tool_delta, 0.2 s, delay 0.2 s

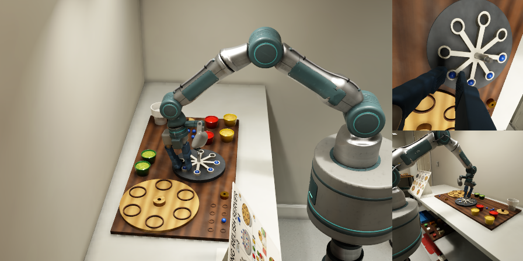R -37 1109 1534, 20 98 -6, 94 -21 -27, 24. Base. Camera 2026, 0 53 85, 100 0 0

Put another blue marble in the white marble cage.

R500501495 B500500500
